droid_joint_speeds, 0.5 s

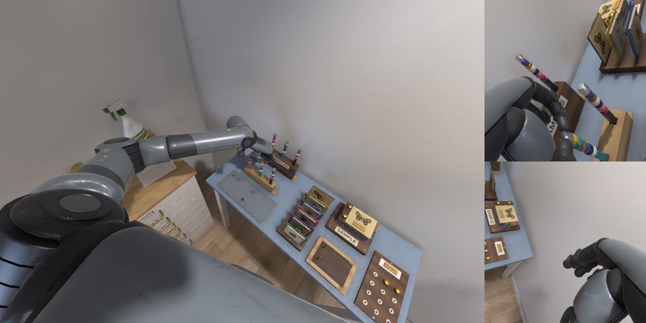R joints 62 138 -79 68 -43 86 112, 253 -682 1361, -25 -12 -96, 93 24 -28, 96, tips 17 -13 122, 29 106 123, 6 107 125, -18 107 121. L joints 39 51 -55 98 71 -46 -19, 574 113 957, 2 0 -100, -46 89 0, 1, tips 18 -33 107, 25 -56 109, 6 -45 63, -14 -43 56. Torso joints 812. Base. Head 22 53. Camera 118 27 1559, 56 23 -80, 37 -93 0

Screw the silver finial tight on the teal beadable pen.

[0.00, 0.01, 0.00, 0.01, 0.00, 0.00, 0.00, 0.00, 0.000, 0.000, 0.000, 0.000, 0.000, 0.000, 0.000, 0.000, 0.000, 0.000, 0.000, 0.000, 0.13, -0.06, 0.01, -0.20, 0.51, -0.20, -0.77, 0.99, 0.000, 0.000, 0.000, 0.000, 0.000, 0.000, 0.000, 0.000, 0.000, 0.000, 0.000, 0.000, 0.000, 0.000, 0.000, 0.000, 0.00, 0.00]
